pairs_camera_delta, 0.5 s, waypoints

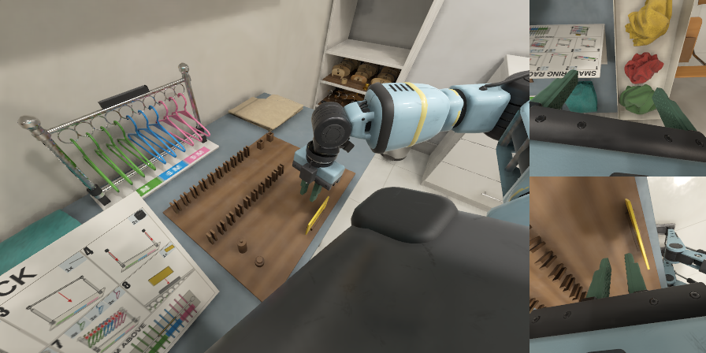R 120 45 551, -5 71 70, 69 53 -49, 22. L -468 198 -78, 0 68 73, -80 44 -41, 110. Base. Head -37 47. Camera 539, 0 -68 -73

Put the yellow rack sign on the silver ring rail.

R: position x=+33 y=+23 z=-10 rotation rx=+2.9 ry=-3.9 rz=-7.9 | L: position x=+0 y=+0 z=+0 | base forward=+0 left=+0 turn_left=+0.0
